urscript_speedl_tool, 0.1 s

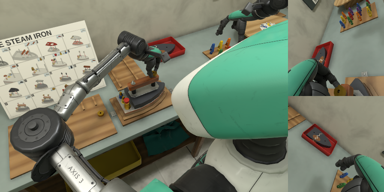R 322 413 653, 0 100 1, -45 -1 89, 96, tips 15 -12 123, 24 106 124, 6 106 125, -10 40 66, -21 39 59. L 27 501 572, 1 100 4, -52 4 -86, 9, tips 16 -30 124, 16 -63 125, 6 -44 65, -10 -41 58, -22 -41 52. Base. Camera 655, -1 75 67, 100 2 0

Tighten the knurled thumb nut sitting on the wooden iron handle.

speedl(in_tool([0.000, 0.000, 0.000, 0.00, 0.00, 0.00]), a=5) # right
rq_move(0) # right
set_thumb([0.000, 0.000, 0.000]) # right
set_index([0.000, 0.000, 0.000]) # right
set_middle([0.000, 0.000, 0.000]) # right
set_ring([0.000, 0.000, 0.000]) # right
set_little([0.000, 0.000, 0.000]) # right
speedl(in_tool([0.000, 0.000, 0.000, -0.01, 0.12, 1.77]), a=5) # left
rq_move(255) # left
set_thumb([0.000, 0.000, 0.000]) # left
set_index([0.000, 0.000, 0.000]) # left
set_middle([0.000, -0.010, -0.007]) # left
set_ring([-0.009, -0.009, -0.008]) # left
set_little([0.000, 0.000, 0.000]) # left
set_base([0.000, 0.000, 0.00])
